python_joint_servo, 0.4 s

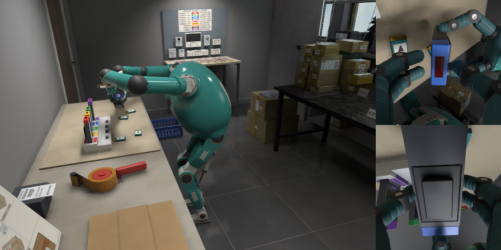R joints 91 59 -49 105 -74 63 61, 498 -1 127, 0 71 -70, -100 -1 -1, 51, tips 0 -35 145, 12 34 146, -12 34 147. L joints 114 76 -76 106 -48 54 -44, 497 63 176, 1 -71 -70, -1 -70 71, 34, tips 0 26 145, 12 -26 146, -12 -25 147. Torso joints 397. Base. Camera 160 1725 637, -6 -92 -38, -100 8 -3
right.servo_j([1.589, 1.024, -0.857, 1.839, -1.288, 1.096, 1.072])
right.gripper.move(0.051)
right.move_thumb(0.000, -0.035, 0.145)
right.move_index(0.012, 0.034, 0.146)
right.move_middle(-0.012, 0.034, 0.147)
left.servo_j([1.986, 1.331, -1.329, 1.856, -0.838, 0.938, -0.767])
left.gripper.move(0.034)
left.move_thumb(0.000, 0.026, 0.145)
left.move_index(0.012, -0.026, 0.146)
left.move_middle(-0.012, -0.025, 0.147)
torso.move(0.397)
base.move(0.000, 0.000, 0.000)

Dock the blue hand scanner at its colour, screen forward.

right.servo_j([1.590, 1.025, -0.856, 1.839, -1.287, 1.096, 1.072])
right.gripper.move(0.037)
right.move_thumb(0.000, -0.003, 0.134)
right.move_index(0.012, 0.007, 0.140)
right.move_middle(-0.012, 0.007, 0.140)
left.servo_j([1.980, 1.309, -1.338, 1.863, -0.861, 0.910, -0.750])
left.gripper.move(0.019)
left.move_thumb(0.000, 0.018, 0.145)
left.move_index(0.012, -0.018, 0.146)
left.move_middle(-0.012, -0.017, 0.147)
